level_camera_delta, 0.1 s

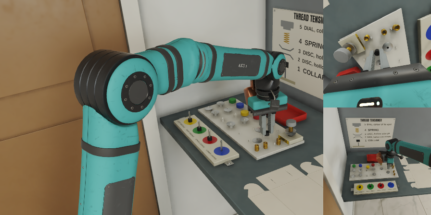R 270 556 894, 0 100 0, -98 0 -18, 15. Camera 600, -6 43 90, 99 14 0

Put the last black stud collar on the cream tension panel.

R462468489500500500494
